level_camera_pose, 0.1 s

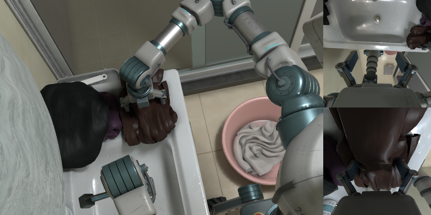R -164 1343 564, 0 100 0, 98 0 17, 96. L -142 1065 213, 0 100 0, -19 0 98, 96. Camera 2164, -8 92 38, 100 8 0
R459836391500600500598500517096 L465766303500600500481500598096

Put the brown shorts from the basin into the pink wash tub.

R459836391500600500598500517087
